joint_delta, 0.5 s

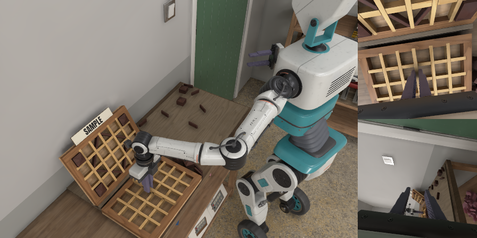R joints -5 46 -11 123 -61 35 -162, 420 -86 195, 42 91 0, 1 0 -100, 45. L joints 118 111 -117 74 -99 87 -17, 203 720 42, -1 -1 -100, 31 -95 1, 9. Torso joints 329. Base. Camera -425 1073 1070, 57 -46 -68, -63 -78 0

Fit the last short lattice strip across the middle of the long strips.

L498500492503501490505491 B500500500
